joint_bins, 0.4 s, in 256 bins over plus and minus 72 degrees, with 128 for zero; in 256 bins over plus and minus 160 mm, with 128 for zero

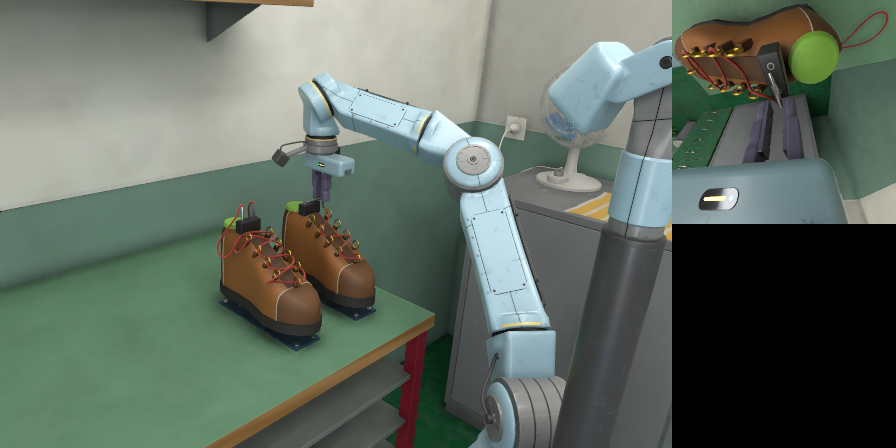R joints -141 -42 -108 61 -85 126 63, 603 -77 204, 0 -1 -100, 100 1 0, 13. Torso joints 340. Base. Camera -193 708 563, 64 -68 -36, -71 -70 5

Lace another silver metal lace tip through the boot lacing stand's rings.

128 128 128 128 128 128 128 0 128 128 128 128
